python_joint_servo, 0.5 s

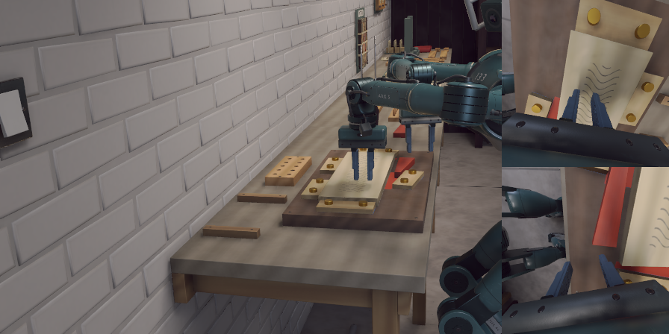R joints 96 14 -85 122 -81 92 4, 277 4 70, 0 0 -100, 97 24 0, 50. L joints 120 68 -115 115 101 -89 -45, 396 316 78, 0 1 -100, 100 0 0, 22. Torso joints 254. Base. Camera 186 1796 523, 31 -91 -27, -95 -30 -6
right.servo_j([1.676, 0.253, -1.483, 2.135, -1.421, 1.608, 0.074])
right.gripper.move(0.050)
left.servo_j([2.096, 1.192, -1.999, 2.010, 1.763, -1.554, -0.793])
left.gripper.move(0.022)
torso.move(0.254)
base.move(0.000, 0.000, 0.000)

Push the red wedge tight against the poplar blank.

right.servo_j([1.674, 0.255, -1.482, 2.131, -1.418, 1.609, 0.069])
left.servo_j([2.125, 1.175, -2.036, 2.019, 1.777, -1.533, -0.778])
